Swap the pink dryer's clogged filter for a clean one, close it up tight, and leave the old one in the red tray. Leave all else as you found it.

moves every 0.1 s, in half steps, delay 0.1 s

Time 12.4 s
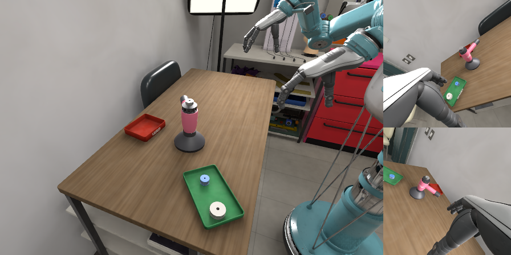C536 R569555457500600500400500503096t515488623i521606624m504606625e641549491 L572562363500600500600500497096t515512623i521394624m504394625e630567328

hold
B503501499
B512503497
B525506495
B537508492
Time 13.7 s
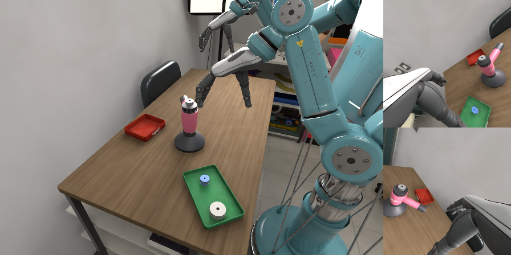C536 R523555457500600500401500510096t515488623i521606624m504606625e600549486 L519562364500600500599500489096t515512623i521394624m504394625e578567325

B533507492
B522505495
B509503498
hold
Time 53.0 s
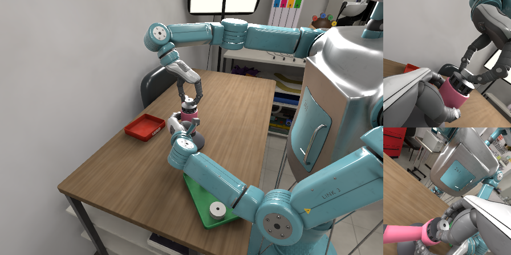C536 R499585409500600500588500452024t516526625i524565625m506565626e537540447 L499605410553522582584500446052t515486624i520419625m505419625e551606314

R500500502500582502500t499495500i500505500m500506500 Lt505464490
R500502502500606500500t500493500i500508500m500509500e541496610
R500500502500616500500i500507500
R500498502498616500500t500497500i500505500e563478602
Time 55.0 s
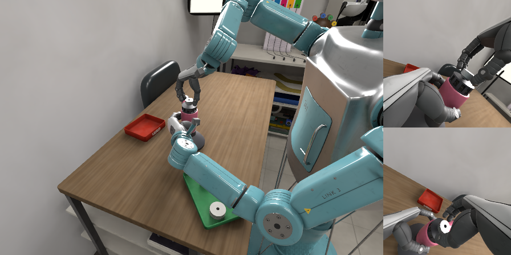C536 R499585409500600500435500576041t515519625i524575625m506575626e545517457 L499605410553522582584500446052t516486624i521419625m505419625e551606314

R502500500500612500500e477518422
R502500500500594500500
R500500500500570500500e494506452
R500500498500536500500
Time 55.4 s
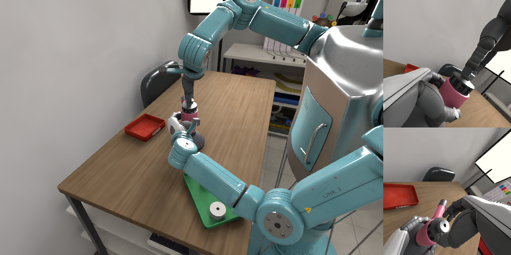C536 R499585409500600500505500600041t515519625i524575625m506575626e540520440 L499605410553522582584500446052t516486624i521419625m505419625e551606314

hold
hold
hold
R500500502t500506500i500496500m500495499
R500500502500500502500t500507500i500495500m500494499
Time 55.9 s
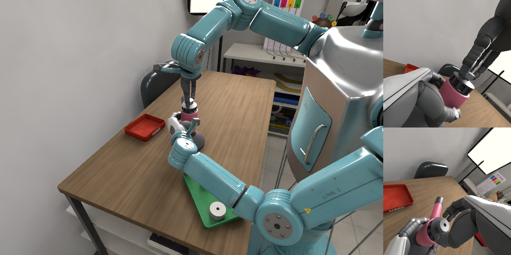C536 R499585409500600500514500599041t515519625i524575625m506575626e540520437 L499605410553522582584500446052t516486624i521419625m505419625e551606314

R500500502m500494500
R500502502t500505500i500495500m500495500
Rt500505500i500495500m500495500
Rm500495500
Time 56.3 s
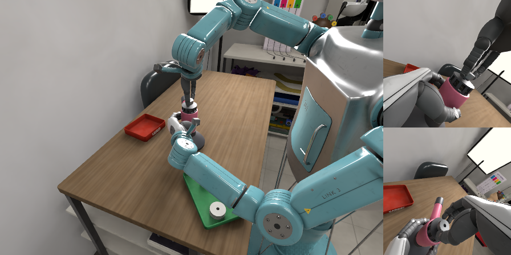C536 R499585410499600500514500599027t515526625i524568625m506568625e540519437 L499605410553522582584500446052t516486624i521419625m505419625e551606314

Rt500499500i500495500m500495500
R500500500500496500500i500495500m500498500
R500500500500476500500i500495500m500500499
R500500500500450500500t500504499i499500500m500498499e510476520
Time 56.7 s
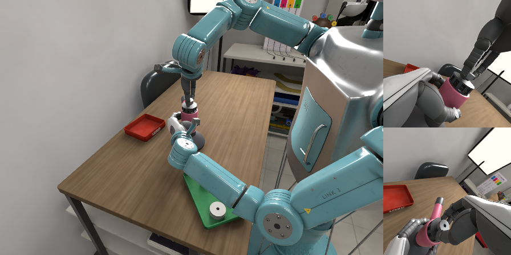C536 R499585410499600500511500599023t515525625i524563626m506565626e540519437 L499605410553522582584500446052t516486624i521419625m505419625e551606314

R500500500500420500500t500509498i499498499m500496499
R500500500500396500500t501512497i499496498m500494498
R500500500500386498500t500513497i499494498
R500500500500384500500t500513497m500494498e535482590
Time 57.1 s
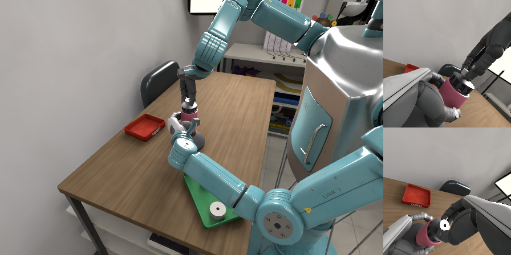C536 R499585410500600500450500587021t516527624i524563625m506564625e544514446 L499605410553522582584500446052t516486624i521419625m505419625e551606314

R500498500500384500500t500514497
R500500500502382500500e543506600
R500500500500382500500
R500500502500386498500
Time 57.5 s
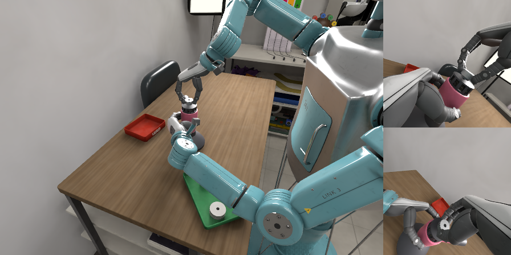C536 R499585409500600501402500517020t515528624i524563625m507564625e551513466 L499605410553522582584500446052t516486624i521419625m505419625e551606314

R500500502500400498500e536516560
R498500502500416500500
R498500500500424500500
R498500502498428500500t500512496i499494498m499493497
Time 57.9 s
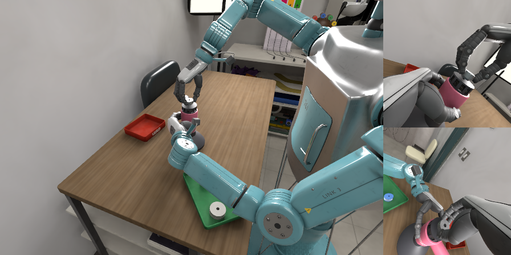C536 R499585409500600501414500449020t515528625i524563625m507564625e559517480 L499605410553522582584500446052t516486624i521419625m505419625e551606314

R498500502500428500500e496538514 Lt503464490i500525495m499515496
R500500500500428500500
R500500500502422500500
R500502502502414498500e466556480
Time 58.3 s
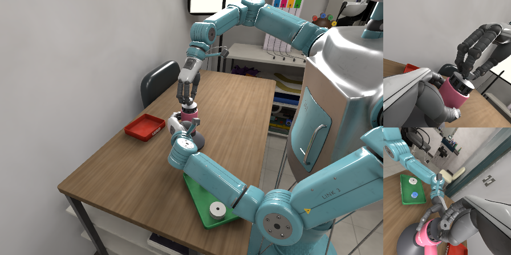C536 R499585409500600500451500413020t515528624i524563625m506564625e558525483 L499605410553522582584500446052t515486624i521419625m504419625e551606314

R500502500502404498500
R500502500500394500500e444538436
R500500500500386500500
R500498500502382500500
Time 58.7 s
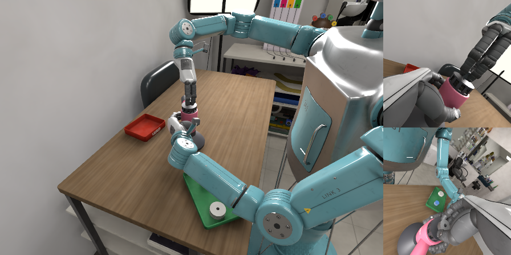C536 R499585410500600500521500402020t515528624i524563625m506564625e550536476 L499605410553522582584500446052t515486624i521419625m503419625e551606314

R500496500502386500500e447504384
R500494500502402500500
R502492498504426500500
R502496500504458500500
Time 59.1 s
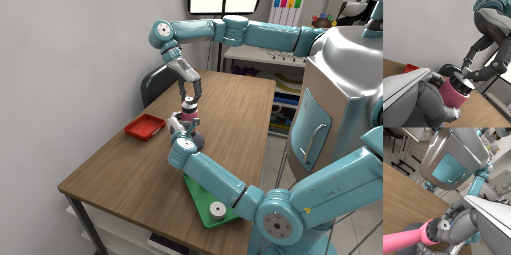C536 R499584409500600498583499444020t515528624i524563625m506564625e539538454 L499605410553522582584500446052t515486624i521419625m503419625e551606314

R500498500
Rt500510498i499496499
Rt500508498m500495498
R500498500
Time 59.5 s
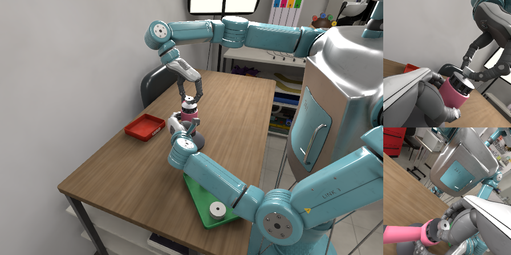C536 R499584409500600499589500454020t515528624i524563625m506564625e538538448 L499605410553522582584500446052t515486624i521419625m503419625e551606314

R500494500t500509498
R502488502i500497499
R510480508500506500500
R520476516500516500500
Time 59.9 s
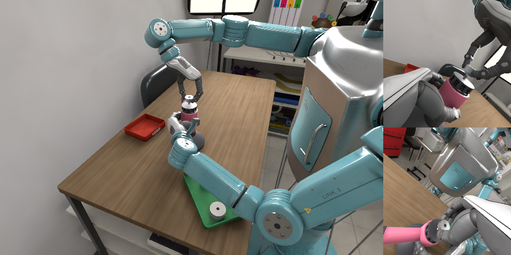C536 R500582410500600500589500454021t515528624i524563625m506564625e538537448 L499605410553522582584500446052t515486624i521419625m503419625e551606314

R534482526500528500500e527484580
R544496532500538500500e541486600
R552518538500548500500e551502610
R552542538500554500500t500511498i499496500m500494498
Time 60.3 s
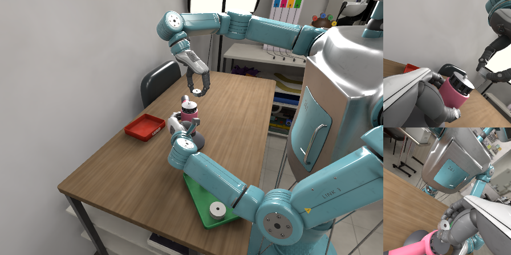C536 R507580415499600500576501435021t515528624i524563625m506564625e543534464 L499605410553522582584500446052t515486624i521419625m503419625e551606314

R548560534500554500500t500513497i499495499m500493497
R540574530498554498500
R534584524498556498500e563532570
R530588522500556500500e558528558
